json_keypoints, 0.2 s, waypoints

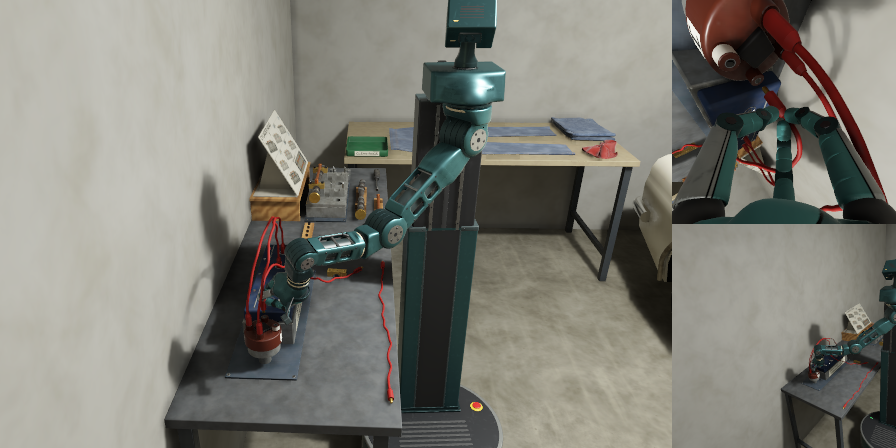R 269 -556 200, -50 -64 -58, -17 -58 79, 7, tips 0 -16 153, 8 5 154, -8 5 152. Base. Camera 1575 -385 1069, -90 2 -44, 2 100 -1
{"arm": {"points": [329.1, -479.1, 269.8, 271.2, -548.3, 189.6, 266.6, -564.0, 210.8], "thumb": [0.0, -15.9, 152.8], "index": [8.3, 4.8, 154.0], "middle": [-8.3, 4.8, 152.2]}, "base": [0.0, 0.0, 0.000]}

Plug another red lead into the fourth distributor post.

{"arm": {"points": [328.9, -479.3, 269.7, 270.9, -548.3, 189.2, 266.3, -564.3, 211.0], "thumb": [0.0, -17.6, 152.7], "index": [-8.5, -5.1, 144.6], "middle": [7.6, -3.9, 141.0]}}
